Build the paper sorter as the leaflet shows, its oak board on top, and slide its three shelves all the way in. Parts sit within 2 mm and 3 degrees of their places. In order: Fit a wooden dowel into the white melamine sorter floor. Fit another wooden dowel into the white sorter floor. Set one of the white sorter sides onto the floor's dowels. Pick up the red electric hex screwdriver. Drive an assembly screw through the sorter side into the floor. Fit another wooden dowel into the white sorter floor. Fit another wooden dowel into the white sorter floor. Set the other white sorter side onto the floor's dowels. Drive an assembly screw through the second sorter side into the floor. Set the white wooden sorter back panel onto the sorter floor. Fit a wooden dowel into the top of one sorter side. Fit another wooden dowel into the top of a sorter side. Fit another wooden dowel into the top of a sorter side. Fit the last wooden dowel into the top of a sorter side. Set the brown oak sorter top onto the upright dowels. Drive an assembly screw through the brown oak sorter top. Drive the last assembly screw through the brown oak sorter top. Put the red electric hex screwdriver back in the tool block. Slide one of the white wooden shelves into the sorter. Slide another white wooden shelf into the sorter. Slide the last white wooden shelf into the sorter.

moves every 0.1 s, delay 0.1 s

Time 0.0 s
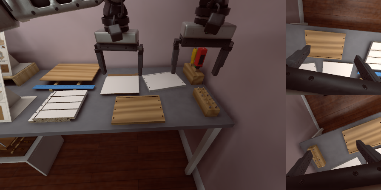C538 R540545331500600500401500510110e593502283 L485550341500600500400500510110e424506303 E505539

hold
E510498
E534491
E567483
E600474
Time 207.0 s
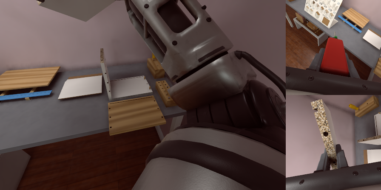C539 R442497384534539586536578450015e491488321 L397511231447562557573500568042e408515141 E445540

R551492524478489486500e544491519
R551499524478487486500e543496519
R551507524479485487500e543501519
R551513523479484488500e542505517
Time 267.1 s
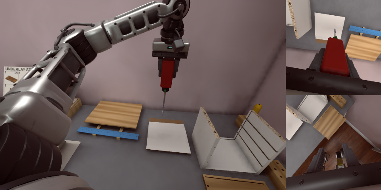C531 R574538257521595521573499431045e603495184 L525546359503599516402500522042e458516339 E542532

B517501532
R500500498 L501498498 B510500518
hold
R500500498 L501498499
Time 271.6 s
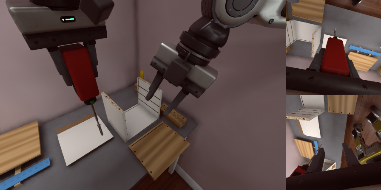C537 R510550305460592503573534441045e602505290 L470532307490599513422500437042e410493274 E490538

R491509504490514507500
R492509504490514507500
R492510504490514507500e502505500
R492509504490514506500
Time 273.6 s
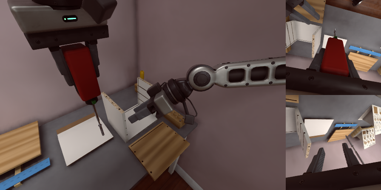C537 R494571317421562501474470408045e604521294 L470532307490599513422500437042e410493275 E490538

R495511506487513506500
R496511506487512505500
R496511507488512505500e495501504
R496510507489512506500e495500504
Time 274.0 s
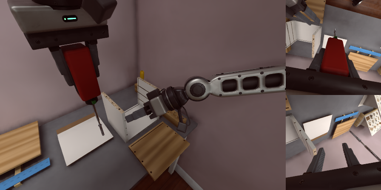C537 R492576319417555506462450422045e603524296 L470532307490599513422500437042e410493274 E490538

R498506504493507504500e498501502
R500502501497502501500e498501501
hold
hold
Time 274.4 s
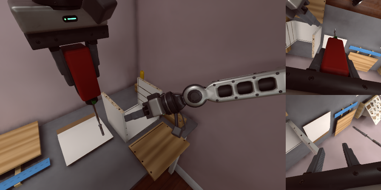C537 R491579321415552509457440433045e602524297 L470532307490599513422500437042e410493275 E490538

hold
hold
R500500499
hold
R500500499
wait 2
R498505502495506503500
R497510505489511505500
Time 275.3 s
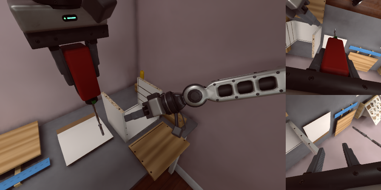C537 R491579321415552509457440433045e601523297 L470532307490599513422500437042e410493274 E490538

R497512506487512506500
R497512507487512507500
R497512507487512507500
R497512506487512507500
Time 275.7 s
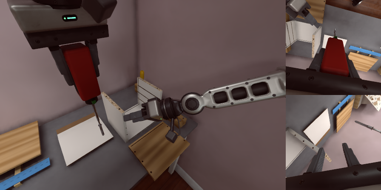C537 R489584324412546515453426452045e600526299 L470532307490599513422500437042e410493274 E490538

R498512505487512507500
R498512505486511507500
R498512506487511508500
R499513506487511508500
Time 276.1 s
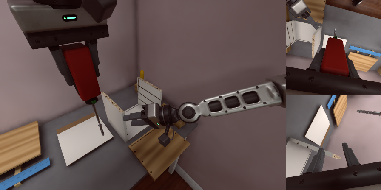C537 R488589326411540522455414477045e599532300 L470532307490599513422500437042e410493274 E490538

R499513505487511508500
R499512505487511508500
R498512504487511508500
R499513504487511509500
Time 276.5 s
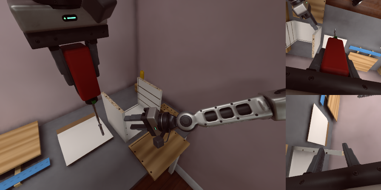C537 R488594329411534529465406501045e599542299 L470532307490599513422500437042e410493274 E490538

R499513504487510509500
R500513504487510509500
R499512503487510509500
R500513503487510510500
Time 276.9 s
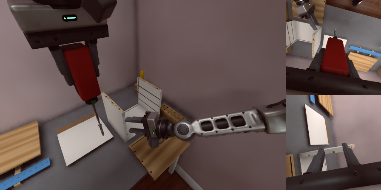C537 R487600330412529537480405524045e599552296 L470532307490599513422500437042e410493274 E490538

R500513503488510510500
R500513503488510510500
R500512503487509511500
R500512502487509511500
